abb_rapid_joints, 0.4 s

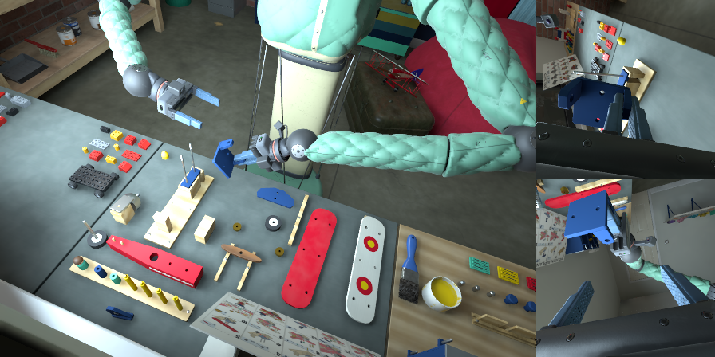R joints 7 62 -33 127 129 -43 -81, 501 -159 296, 0 99 -17, -100 0 0, 98. L joints 65 44 -107 124 -144 18 -67, 517 -50 166, 12 -83 -55, -12 54 -83, 10. Torso joints 840. Base. Camera 1080 187 854, -60 -15 -78, -35 93 9
T_ROB_R: MoveAbsJ [6.9,61.9,-32.6,127.4,129.5,-43.1,-80.7], vmax, fine, tool0;
T_ROB_R: g_MoveTo 97.9;
T_ROB_L: MoveAbsJ [65.3,44.2,-107.4,124.2,-143.8,17.8,-66.7], vmax, fine, tool0;
T_ROB_L: g_MoveTo 9.6;
Set_torso [840.1];
Set_base [0.0,0.0,0.0];

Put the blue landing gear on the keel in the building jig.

T_ROB_R: MoveAbsJ [6.9,61.9,-32.6,127.3,129.5,-43.1,-80.8], vmax, fine, tool0;
T_ROB_L: MoveAbsJ [61.5,46.3,-106.6,123.1,-135.2,-2.8,-81.8], vmax, fine, tool0;
T_ROB_L: g_MoveTo 0.0;
Set_base [0.2,0.0,0.0];
